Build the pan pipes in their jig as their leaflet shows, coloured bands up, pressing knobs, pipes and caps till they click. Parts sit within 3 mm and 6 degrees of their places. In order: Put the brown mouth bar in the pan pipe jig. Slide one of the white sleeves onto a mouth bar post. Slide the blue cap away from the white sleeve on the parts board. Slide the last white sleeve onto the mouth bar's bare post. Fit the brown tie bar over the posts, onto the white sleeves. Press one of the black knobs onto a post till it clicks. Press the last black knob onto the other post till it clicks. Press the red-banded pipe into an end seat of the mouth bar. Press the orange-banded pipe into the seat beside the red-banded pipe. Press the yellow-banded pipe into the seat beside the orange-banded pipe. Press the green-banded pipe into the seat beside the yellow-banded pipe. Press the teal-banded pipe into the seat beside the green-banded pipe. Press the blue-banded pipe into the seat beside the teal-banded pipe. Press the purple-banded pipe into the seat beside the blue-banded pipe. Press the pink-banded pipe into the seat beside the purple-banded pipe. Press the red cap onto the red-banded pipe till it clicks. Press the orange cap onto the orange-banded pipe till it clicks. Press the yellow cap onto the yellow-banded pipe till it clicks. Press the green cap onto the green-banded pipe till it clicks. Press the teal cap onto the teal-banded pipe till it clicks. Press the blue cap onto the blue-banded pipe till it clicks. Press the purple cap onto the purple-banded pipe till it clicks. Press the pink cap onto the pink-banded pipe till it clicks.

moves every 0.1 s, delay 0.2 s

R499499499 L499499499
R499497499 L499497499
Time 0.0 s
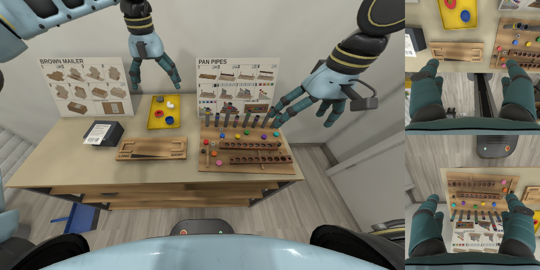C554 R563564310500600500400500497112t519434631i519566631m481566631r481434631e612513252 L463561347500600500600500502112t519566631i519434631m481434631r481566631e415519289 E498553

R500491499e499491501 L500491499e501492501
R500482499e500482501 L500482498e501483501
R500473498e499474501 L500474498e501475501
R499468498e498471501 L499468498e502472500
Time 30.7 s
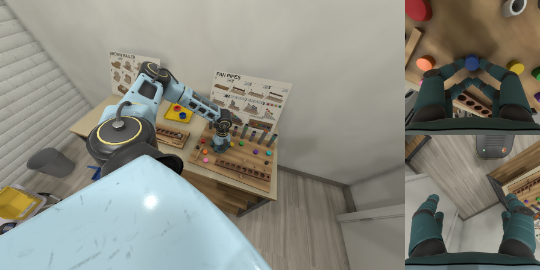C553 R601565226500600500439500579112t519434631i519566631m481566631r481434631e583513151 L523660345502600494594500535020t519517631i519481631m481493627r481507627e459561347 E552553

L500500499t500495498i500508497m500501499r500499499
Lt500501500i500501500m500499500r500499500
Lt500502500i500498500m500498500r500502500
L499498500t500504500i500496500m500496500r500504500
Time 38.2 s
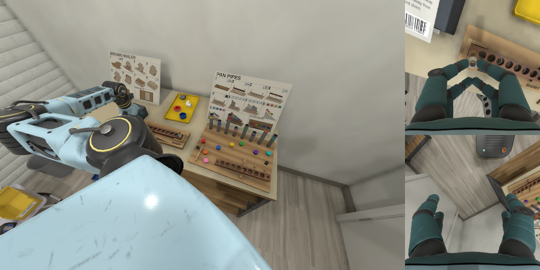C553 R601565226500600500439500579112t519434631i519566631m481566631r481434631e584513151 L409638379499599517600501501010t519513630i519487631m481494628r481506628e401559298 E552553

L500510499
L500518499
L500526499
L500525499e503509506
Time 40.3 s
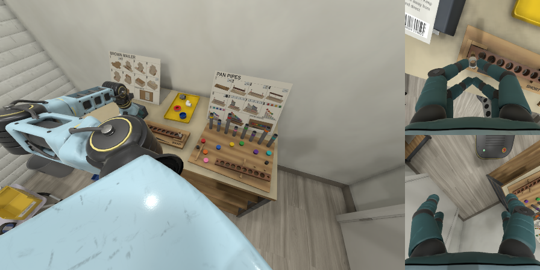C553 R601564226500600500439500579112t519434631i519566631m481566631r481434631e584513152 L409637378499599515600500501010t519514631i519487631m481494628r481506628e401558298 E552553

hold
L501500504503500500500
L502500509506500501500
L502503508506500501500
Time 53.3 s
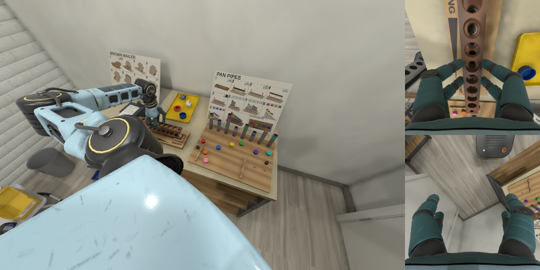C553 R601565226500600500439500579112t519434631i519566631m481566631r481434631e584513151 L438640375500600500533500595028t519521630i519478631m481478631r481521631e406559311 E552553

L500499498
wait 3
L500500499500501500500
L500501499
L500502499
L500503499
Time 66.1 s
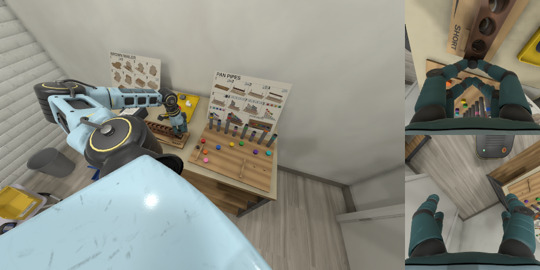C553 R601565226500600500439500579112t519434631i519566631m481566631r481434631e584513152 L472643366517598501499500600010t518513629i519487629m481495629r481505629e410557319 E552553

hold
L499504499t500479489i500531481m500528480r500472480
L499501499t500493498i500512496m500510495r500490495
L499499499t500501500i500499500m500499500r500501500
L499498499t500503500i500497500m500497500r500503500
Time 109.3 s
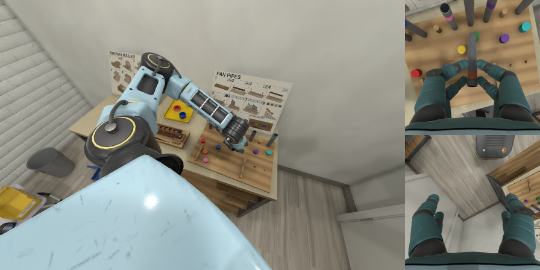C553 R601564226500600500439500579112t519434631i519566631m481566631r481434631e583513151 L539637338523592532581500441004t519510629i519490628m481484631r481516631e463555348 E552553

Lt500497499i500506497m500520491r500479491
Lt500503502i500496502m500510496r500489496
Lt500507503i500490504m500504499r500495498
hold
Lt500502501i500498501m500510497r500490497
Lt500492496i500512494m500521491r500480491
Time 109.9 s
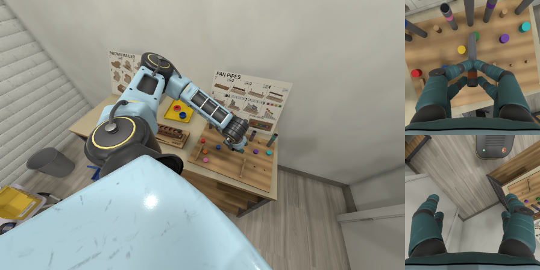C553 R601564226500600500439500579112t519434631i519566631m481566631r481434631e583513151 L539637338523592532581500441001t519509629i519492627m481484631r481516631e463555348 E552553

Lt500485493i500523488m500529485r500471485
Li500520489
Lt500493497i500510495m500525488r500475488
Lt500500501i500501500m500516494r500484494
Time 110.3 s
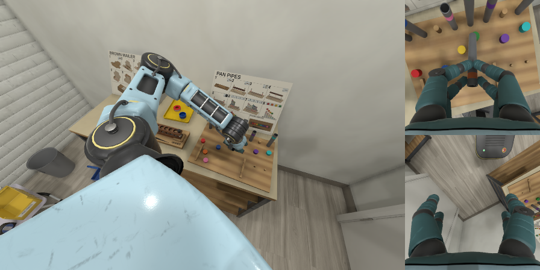C553 R601564226500600500439500579112t519434631i519566631m481566631r481434631e583513151 L539637338523592532581500441000t519506627i519496626m481485631r481515631e463555348 E552553

Lt500506503i500491504m500506498r500494498
Lt500507502i500490503m500505498r500495498
Lm500505498r500495498
Lt500496498i500505497m500515494r500485494
Lt500487494i500518491m500525488r500475488
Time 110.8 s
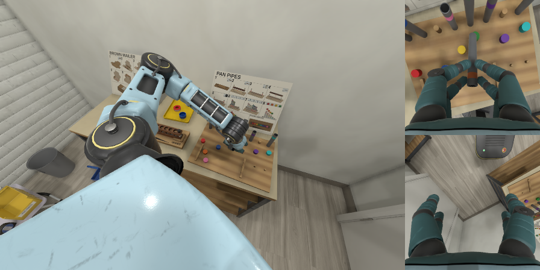C553 R601564226500600500439500579112t519434631i519566631m481566631r481434631e583513151 L539637338523592532581500441010t519513630i519487629m481484631r481516631e463555348 E552553

Lt500484493i500522489m500529485r500471485
Lt500489495i500516492
Lt500497499i500506498m500520491r500480491
Lt500503502i500496502m500511496r500489496
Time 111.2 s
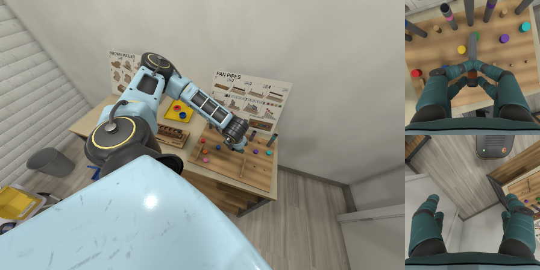C553 R601564226500600500439500579112t519434631i519566631m481566631r481434631e583513151 L539637338523592532581500441000t519507627i519495626m481485631r481515631e463555348 E552553

Lt500507503i500490504m500504499r500495499
hold
Lt500501500i500498500m500510496r500490496
Lt500492496i500512494m500521491r500479491
Lt500485492i500523488m500529484r500471484
Lt500487494i500519490m500529485
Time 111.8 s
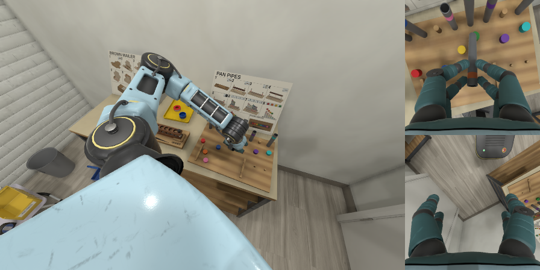C553 R601564226500600500439500579112t519434631i519566631m481566631r481434631e583513151 L539637338523592532581500441007t519511629i519488629m481484631r481516631e463555348 E552553

Lt500491496i500513493m500528485r500472485
Lt500496499i500507497m500522490r500478490
Lt500502501i500497501m500513495r500488495
Lt500508503i500490504m500505499r500496499
hold
L499496499t500501500i500498501m500510496r500489496
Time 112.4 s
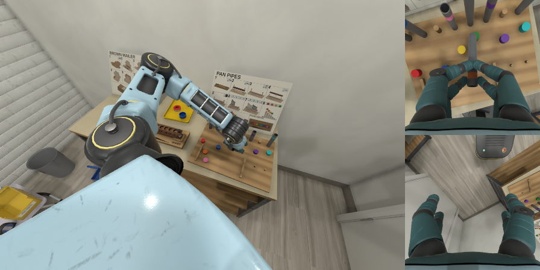C553 R601564226500600500439500579112t519434631i519566631m481566631r481434631e583513151 L539637338523592532581500441000t519507628i519495626m481485631r481515631e463555348 E552553

L499492499t500491496i500513494m500521490r500478490
L499484500t500484492i500522488m500529484r500471484
L500479500499498500500t500487494m500528485r500471485
L500478500495491503500t500494497i500509495m500524488r500476488
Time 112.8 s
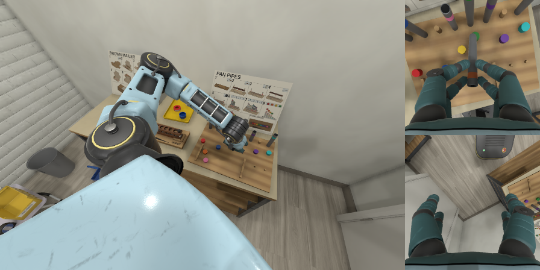C553 R601564226500600500439500579112t519434631i519566631m481566631r481434631e583513151 L539636337523592532581500441003t519510628i519491628m481485631r481516631e462554348 E552553

L500481500490484506500t500501500i500499500m500514494r500485494
L501484501485477508500t500507503i500490504m500504499r500495499
L501487501481473509500t500507503i500490504
L500490501479471508500i500492503
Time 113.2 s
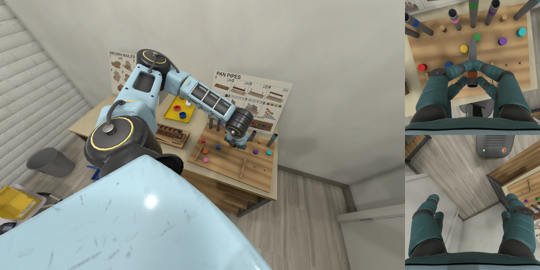C553 R601564226500600500439500579112t519434631i519566631m481566631r481434631e583513151 L539629338518594529586500449000t519507627i519495626m481485631r481516631e462552348 E552553

L499491501478470506500t500495498i500507497m500516493r500483493
L498493501478470504500t500486494i500520490m500526487r500474487
L497494502478470501500t500485492i500523488m500529484r500471484
L496496502478470499500t500490495i500516492m500528485r500472485e488502500
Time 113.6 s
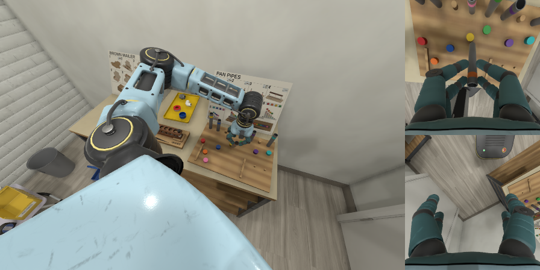C553 R601564226500600500439500579112t519434631i519566631m481566631r481434631e583513151 L538626338501600509598500481009t519512629i519487629m481484631r481516631e465551348 E552553

L495498502478470497500t500497499i500505498m500519491r500481491
L494501502478470495500t500504502i500495502m500510496r500491496
L493503502478471493500t500507503i500490504m500505499r500496499
L492506502479471491500
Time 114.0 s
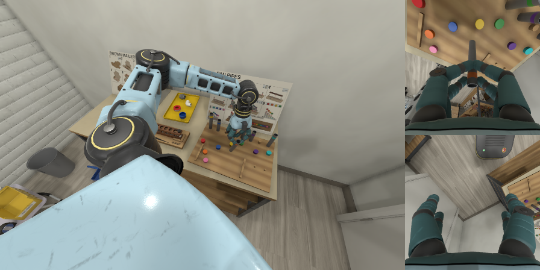C553 R601564226500600500439500579112t519434631i519566631m481566631r481434631e583513151 L537624338503598482598500518000t519506627i519495626m481485631r481515631e461552348 E552553

L492509502481472490500t500501500i500499500m500511496r500489496
L493512501485475491500t500491496i500513494m500521491r500478491
L495513500489481492500t500484493i500522488m500529485r500471485
L497509500493489495500t500487494i500519490r500471485
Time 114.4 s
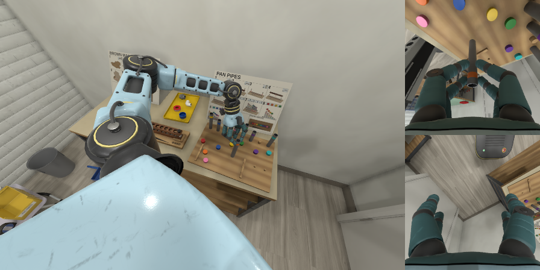C553 R601564226500600500439500579112t519434631i519566631m481566631r481434631e583513151 L536627338526588460584500554007t519512629i519488629m481484631r481516631e449556346 E552553

Lt500494497i500509495m500524488r500476488
L499501499t500501500i500500501m500514494r500485494
Lt500508503i500490504m500504499r500495499
hold
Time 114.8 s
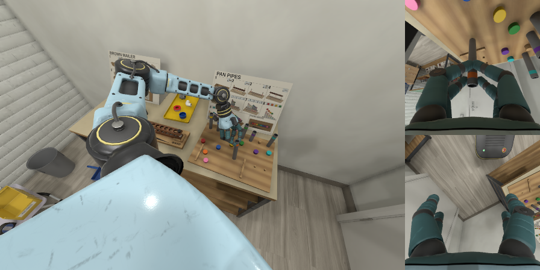C553 R601564226500600500439500579112t519434631i519566631m481566631r481434631e584513151 L535630338536583457576501565000t519506627i519495626m481485631r481515631e446557345 E552553

L499499499t500505502r500495498
Lt500494498i500508497m500517493r500484493
Lt500486494i500520490m500527487r500474487
Lt500485493i500523488m500529485r500471485
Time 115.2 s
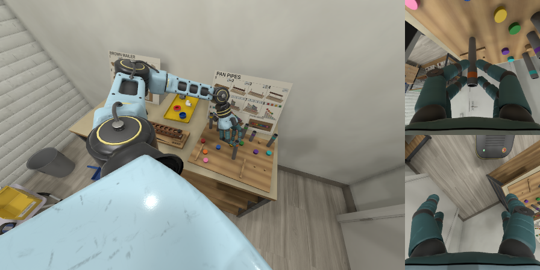C553 R601564226500600500439500579112t519434631i519566631m481566631r481434631e583513151 L535630338536583457576501565010t519513630i519487629m481484631r481516632e446557345 E552553

Li500515491r500472485
Lt500497498i500505497m500519491r500481491
L499501499504500503500t500504502i500495502m500510497r500490497
L499502499508500505500t500507503i500490503m500505498r500496498
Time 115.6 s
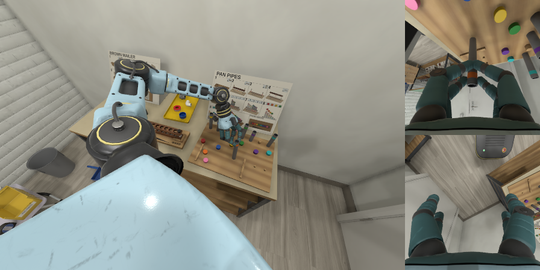C553 R601564226500600500439500579112t519434631i519566631m481566631r481434631e583513151 L535630338536583457576501565000t519506627i519495626m481485631r481515631e446557345 E552553

L500503499508500505500i500491503
L500503499t500499500i500501500m500513495r500487495
L500503499t500489495i500515493m500523489r500476489
L499503499t500485492i500522488m500529485r500471485
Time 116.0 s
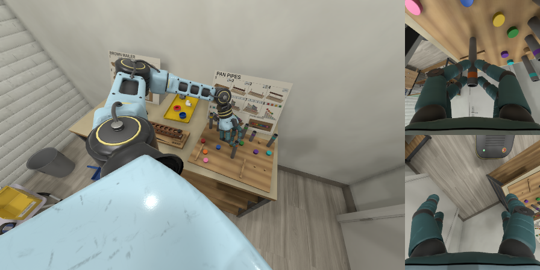C553 R601564226500600500439500579112t519434631i519566631m481566631r481434631e583513151 L535631338532587463576500565007t519512630i519488628m481484631r481517631e446556345 E552553

L499502499i500518490
Lt500496498i500508496m500522490r500478490
Lt500502501i500498501m500513495r500487495
Lt500508504i500490504m500504499r500495499
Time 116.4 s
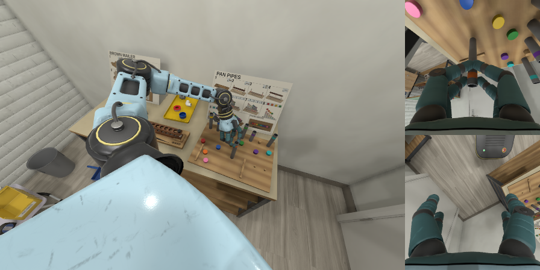C553 R601564226500600500439500579112t519434631i519566631m481566631r481434631e583513151 L535632338531588464576500565000t519506627i519495626m481485631r481515631e447556345 E552553

Lt500507503
Lt500503501i500496502m500509497r500492497
L500500500t500492496i500511495m500520491r500480491
Lt500484492i500522488m500529484r500471484
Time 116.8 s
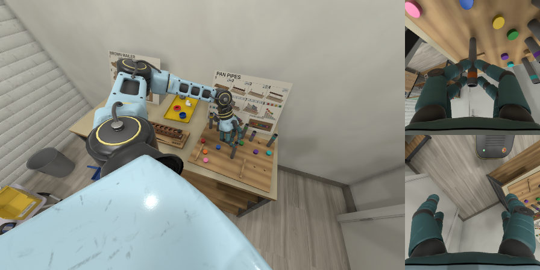C553 R601564226500600500439500579112t519434631i519566631m481566631r481434631e583513151 L535632338531588464576500565009t519513630i519488629m481484631r481516631e447557345 E552553

hold
Lt500492496i500512493m500526486r500474486
L499499499t500499500i500503499m500517493r500483493
Lt500506503i500493503m500507498r500492498
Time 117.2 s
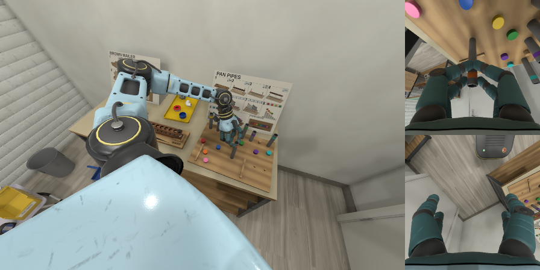C553 R601564226500600500439500579112t519434631i519566631m481566631r481434631e583513151 L535632338531588464576500565000t519506627i519495626m481485631r481515631e447557345 E552553

Lt500508503i500490504m500504499r500495499
Lt500506502
Lt500504501i500493502m500504498r500496498
L499501499t500507501i500492501m500498499r500502499
Lt500511502i500489502m500493500r500507500
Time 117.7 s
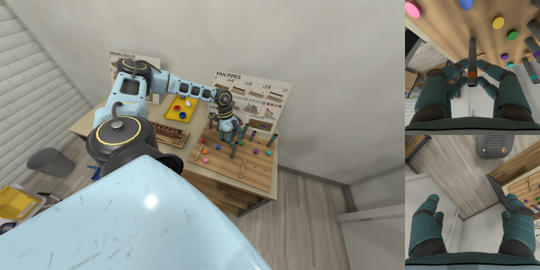C553 R601564226500600500439500579112t519434631i519566631m481566631r481434631e583513151 L535632338531588464576500565011t519514630i519486629m481484631r481516631e447557345 E552553

Lt500511501i500490501m500492500r500508500
Li500493501m500493500r500507500
hold
Lt500501500i500499500
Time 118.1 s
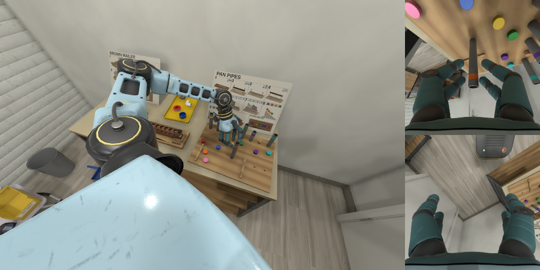C553 R601564226500600500439500579112t519434631i519566631m481566631r481434631e583513151 L535632338531588464576500565031t519524631i519477631m481478631r481522631e447557345 E552553

Lt500499500
Lt500499500
L500499499
L500493499
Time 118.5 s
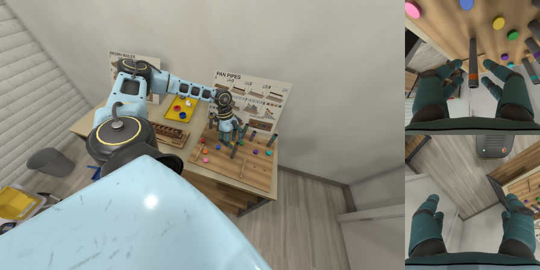C553 R601564226500600500439500579112t519434631i519566631m481566631r481434631e583513151 L535632338531588464576500565034t519525631i519475631m481475631r481525631e447557345 E552553

L500484499
L500476499502497501500
L502472497503492503500
L505473494506485507500
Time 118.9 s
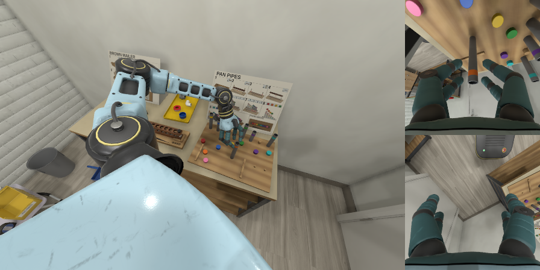C553 R601564226500600500439500579112t519434631i519566631m481566631r481434631e583513151 L535628338531588465575499566034t519525631i519475631m481475631r481525631e446556345 E552553

L509476491508477510500
L512481489509472513500e517490506
L515486487509470514500e528490508
L515495488507474512500e532492506
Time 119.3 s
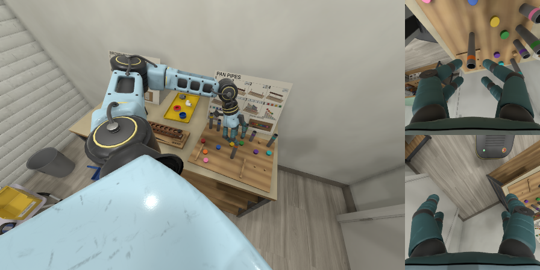C553 R601564226500600500439500579112t519434631i519566631m481566631r481434631e584513151 L538620336528594480557500582034t519525631i519475631m481475631r481525631e447553345 E552553

L513504490505481508500e527497506
L508507493502489505500e519499503
hold
L500502498
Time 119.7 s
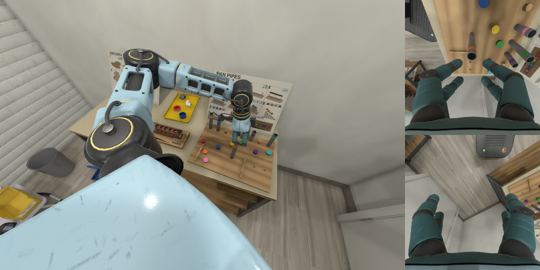C553 R601564226500600500439500579112t519434631i519566631m481566631r481434631e583513151 L542619333521598492536500593034t519525631i519475631m481475631r481525631e455551347 E552553

hold
hold
L499501499t500499500i500501500m500501500r500499500
L500510500t500497499i500503499m500503499r500497499
L500519500500500499500t500491498i500513497m500513497r500487497
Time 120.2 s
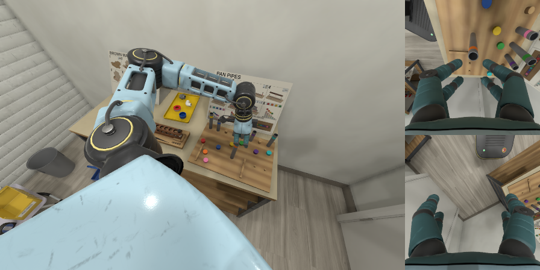C553 R601564226500600500439500579112t519434631i519566631m481566631r481434631e583513151 L542620333519598493533500594034t519525631i519475631m481475631r481525631e458551348 E552553

L500520500t500497499i500504499m500504499r500496499
L499515500t500491497i500513496m500513496r500487496
L499508499t500503502i500496502m500496502r500504502
Lt500503502m500496502
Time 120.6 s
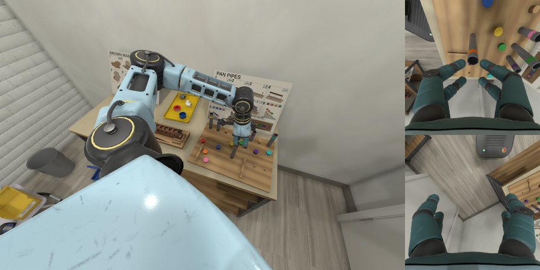C553 R601564226500600500439500579112t519434631i519566631m481566631r481434631e583513151 L543626333520598493533500594021t519519630i519482629m481482629r481518629e458553348 E552553

Lt500505503i500493503
Lt500502500i500497501
hold
Lt500493499i500506500m500506500r500495500
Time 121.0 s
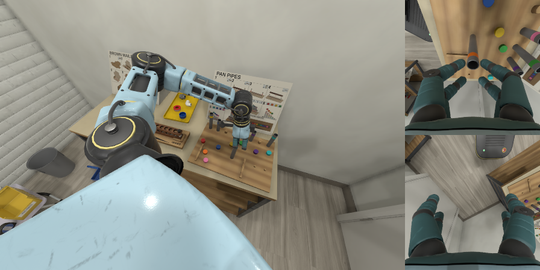C553 R601564226500600500439500579112t519434631i519566631m481566631r481434631e583513151 L543627333520598493533500594026t519521631i519479631m481480631r481520631e458553348 E552553

L499500500t500489500i500510500m500510500
Li500506500m500505500r500495500
Lt500501500i500501500m500505500r500495500
Lt500502499m500503500r500495500
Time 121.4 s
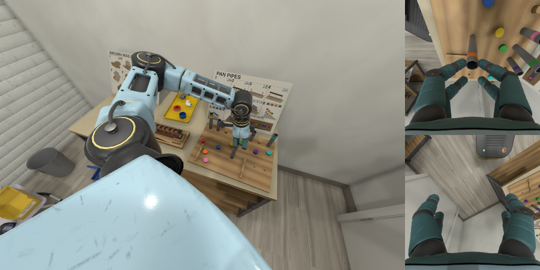C553 R601564226500600500439500579112t519434631i519566631m481566631r481434631e583513151 L543627333520598493533500594017t519515632i519482632m481486631r481517631e458553348 E552553

Lt500497499i500504499m500501500r500499500
Lt500484495i500519492m500516493r500484493
L499499499t500474488i500534481m500530481r500471482
L499495499t500471483i500542471m500536473r500464474
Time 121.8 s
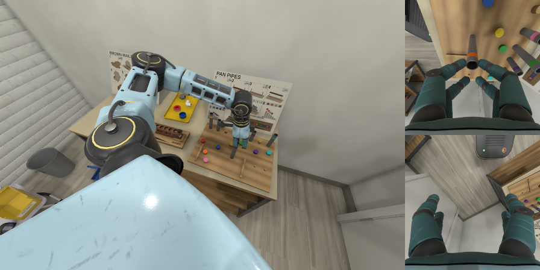C553 R601564226500600500439500579112t519434631i519566631m481566631r481434631e583513151 L543627333520598493533500594017t519516631i519483632m481488631r481514631e458553348 E552553

L500485499t500475486i500540475m500526481r500474482
L498473500t500478489i500537478m500523485r500477485
L489462504t500479489i500536479m500521486r500478486
L477457510t500479490i500535480r500479487
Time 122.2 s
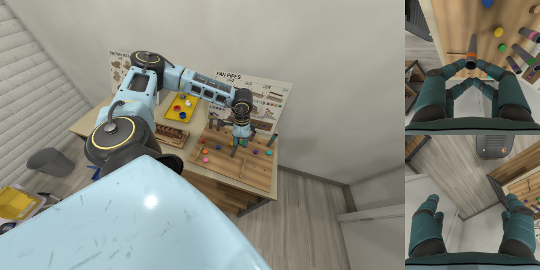C553 R601564226500600500439500579112t519434631i519566631m481566631r481434631e583513151 L543625333520598493533500594013t519512630i519483632m481496627r481506628e458553348 E552553

L458459518t500480490m500520487
L443465525r500480487
L432473530499500501500i500534481m500519488r500480488
L427480531t500481491
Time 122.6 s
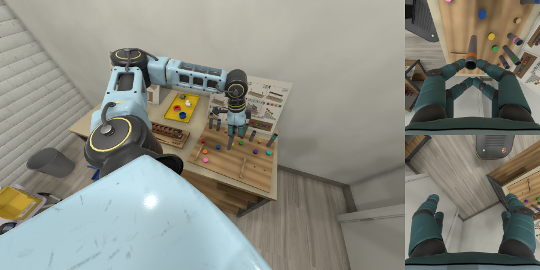C553 R601564226500600500439500579112t519434631i519566631m481566631r481434631e583513151 L530609339521598493533499594014t519512630i519483632m481496627r481506628e442550344 E552553

L426486532i500533482r500481488
L426489532499500501500e451513460
L425492533e458516460
L425494533498500502500
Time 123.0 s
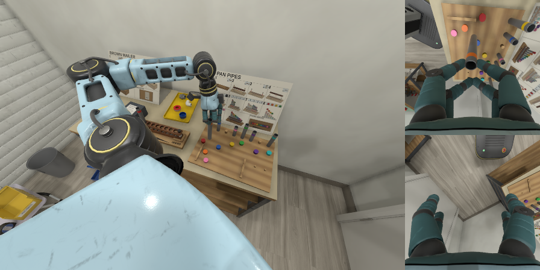C553 R601564226500600500439500579112t519434631i519566631m481566631r481434631e584513151 L505603350521598492533500594014t519512630i519483632m481496627r481506628e421553331 E552553

L424496532
L424497532
L424498533e483506474
L424499533499500501500e488505480
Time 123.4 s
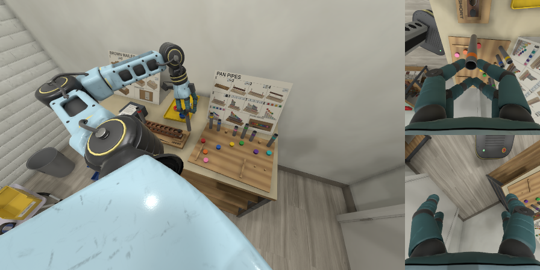C553 R601564226500600500439500579112t519434631i519566631m481566631r481434631e584513151 L479601362520597490533502594014t519512630i519483632m481496627r481506628e410557318 E552553

L424500533e493502488
L424501532e496500493
L426503531e499498499
L431505529e502499504
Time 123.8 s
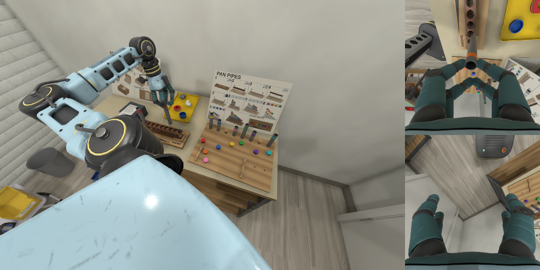C553 R601564226500600500439500579112t519434631i519566631m481566631r481434631e584513151 L456601373521597489533504594014t519512630i519483632m481496627r481506628e407558314 E552553

L445506522
L461506515501500502500
L479507508
L491508503
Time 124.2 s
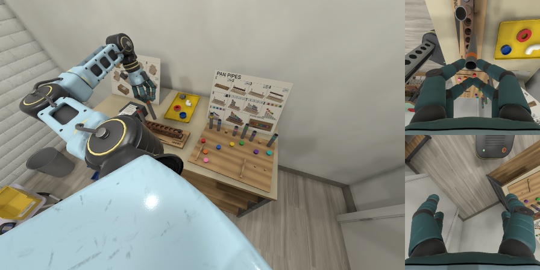C553 R601564226500600500439500579112t519434631i519566631m481566631r481434631e584513151 L434603382521597489533504594014t519512630i519483632m481496627r481506628e408558314 E552553

L497507500
L499505499
hold
hold
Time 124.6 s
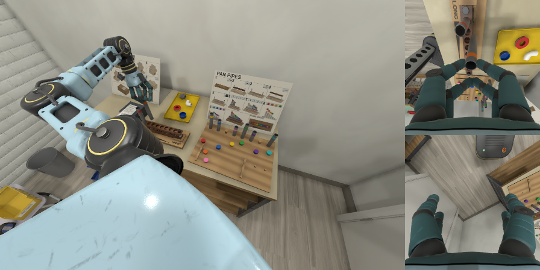C553 R601564226500600500439500579112t519434631i519566631m481566631r481434631e584513151 L431606384519598489533504594014t519512630i519483632m481496627r481506628e408558315 E552553

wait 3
L500499498
L500499497t500482492m500518489r500481489
hold
L500499498
